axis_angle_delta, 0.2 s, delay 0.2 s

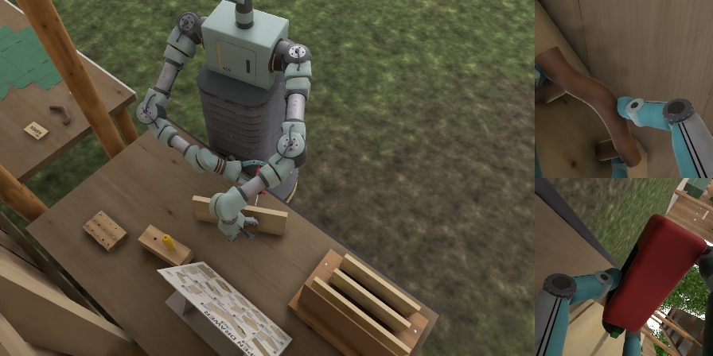R 369 214 830, -26 87 -42, -5 43 90, 76, tips 0 -9 144, 56 39 150, -44 40 151. L 611 238 848, -9 6 -99, 97 23 -8, 88, tips 0 -1 140, 64 -45 146, -64 -44 146. Base. Camera 1077 547 2141, -48 -20 -86, -41 91 2

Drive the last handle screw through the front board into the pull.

right position: 0.3 0.3 0.0; rotation: -0.09 -0.27 -0.96 0.6; gripper: 6.1; thumb: 0.0 3.3 -2.7; index: -1.9 -2.3 0.2; middle: 1.6 -3.0 -0.1
left position: 0.4 0.1 -0.8; rotation: -0.83 0.56 -0.01 4.1; gripper: 7.3; thumb: 0.0 -2.9 -2.9; index: -2.2 2.5 0.4; middle: 2.6 2.7 0.4
base: 0.0 0.0 0.0
